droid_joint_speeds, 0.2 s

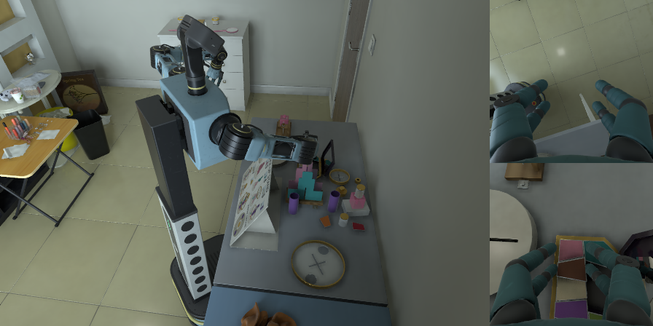R joints 65 11 -106 55 -93 27 -100, 575 20 820, 31 45 -84, 82 -57 0, 40, tips 19 -28 131, 19 28 131, -19 29 131, -19 -29 131. L joints 85 95 -94 99 -106 93 38, 340 580 1022, -18 27 -94, 84 54 -1, 67, tips 19 42 131, 19 -42 131, -19 -41 131, -19 42 131. Torso joints 796. Base. Camera -294 -975 1926, 35 66 -66, 87 -49 -3

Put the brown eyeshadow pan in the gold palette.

[-0.05, -0.02, 0.06, -0.09, 0.10, 0.02, -0.20, 0.63, 0.000, 0.000, 0.000, 0.000, 0.000, 0.000, 0.000, 0.000, 0.000, 0.000, 0.000, 0.000, 0.00, 0.00, 0.00, 0.00, 0.00, 0.00, 0.00, 0.40, 0.000, 0.000, 0.000, 0.000, 0.000, 0.000, 0.000, 0.000, 0.000, 0.000, 0.000, 0.000, 0.000, 0.000, 0.000, 0.00]
